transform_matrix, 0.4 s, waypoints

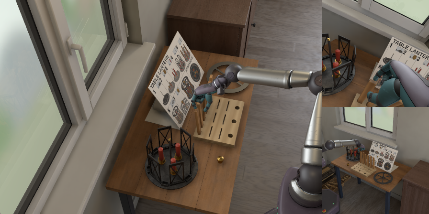R 546 -301 215, 6 26 -96, 100 -6 4, 18, tips 15 24 125, 15 70 125, 6 43 75, -10 40 66, -21 39 60. Base. Camera 315 852 1631, 22 -60 -77, -96 -28 -5
matrix: 0.048 0.997 0.057 0.546 0.964 -0.061 0.258 -0.301 0.260 0.043 -0.965 0.215; gripper: 0.018; thumb: 0.015 0.024 0.125; index: 0.015 0.070 0.125; middle: 0.006 0.043 0.075; ring: -0.010 0.040 0.066; little: -0.021 0.039 0.060
base: 0.000 0.000 0.000

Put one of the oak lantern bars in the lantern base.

matrix: 0.062 0.996 0.064 0.564 0.965 -0.077 0.252 -0.302 0.256 0.046 -0.966 0.216; middle: 0.006 0.044 0.075; little: -0.020 0.039 0.060
